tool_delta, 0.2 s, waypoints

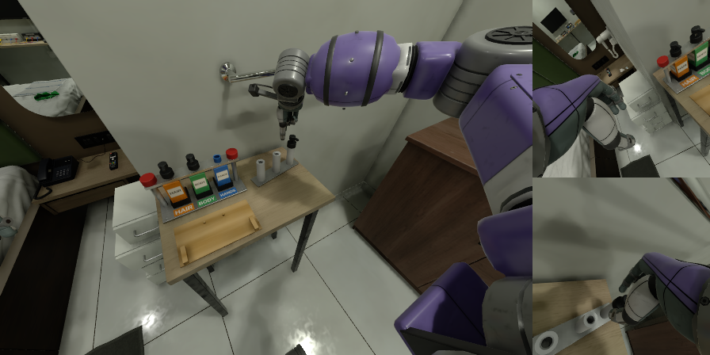R 57 299 512, 0 100 2, 20 -2 98, 20, tips 15 22 124, 15 71 125, 7 44 74, -10 40 66. L -369 233 96, 0 100 1, 48 1 -88, 47, tips 15 -16 125, 24 -78 126, 6 -78 125, -10 -40 66. Base. Head -29 45. Camera 455, 0 70 71, 100 0 0

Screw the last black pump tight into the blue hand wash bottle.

R477524502499499508499t500500500i500501501m500500500r500500500 L500500500500500500501t500501500i500500500m500500500r500500500 B500500500
